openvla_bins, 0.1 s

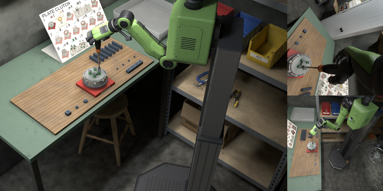R -225 -271 1955, -28 17 94, -91 26 -32, 52, tips 15 13 124, 23 80 125, 6 81 125, -10 40 66. Base. Camera 2317, 4 -73 -69

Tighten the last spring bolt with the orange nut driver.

128 128 128 128 128 128 113 128 128 128 128 128 128 128 128 128 128 128 128 128 128 128
